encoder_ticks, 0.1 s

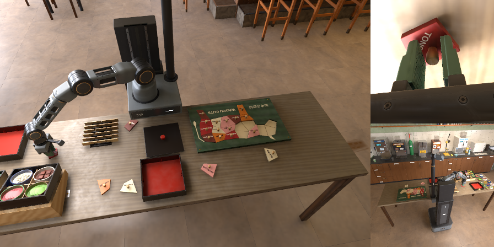R joints 69 72 55 0 53 -155, 274 -557 15, -1 1 -100, 100 -7 -1, 22. Torso joints 564. Base. Camera 1135 42 1148, -63 11 -77, 18 98 0
2832,2872,2673,2045,2652,286,22,564,0,0,2048

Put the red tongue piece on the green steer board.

2832,2880,2666,2045,2649,286,0,564,0,0,2048
